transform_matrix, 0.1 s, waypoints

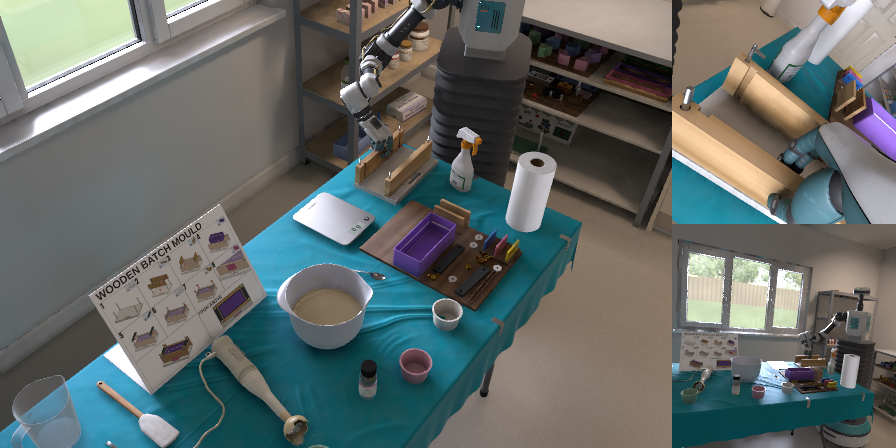R 383 -290 67, -1 1 -100, 34 94 1, 14, tips 15 32 124, 23 62 125, 6 62 125, -10 43 56, -22 42 51. Base. Camera 2243 44 1434, -72 -19 -67, -26 97 0
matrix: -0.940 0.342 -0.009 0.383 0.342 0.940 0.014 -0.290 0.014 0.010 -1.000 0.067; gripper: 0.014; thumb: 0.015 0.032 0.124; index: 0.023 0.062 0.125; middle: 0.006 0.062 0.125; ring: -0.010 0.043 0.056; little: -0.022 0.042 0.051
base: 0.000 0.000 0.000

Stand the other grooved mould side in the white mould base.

matrix: -0.940 0.342 -0.008 0.383 0.341 0.940 0.013 -0.290 0.012 0.009 -1.000 0.065; gripper: 0.000; thumb: 0.016 0.055 0.115; index: 0.021 0.049 0.121; middle: 0.005 0.051 0.120; ring: -0.010 0.043 0.055; little: -0.021 0.042 0.051
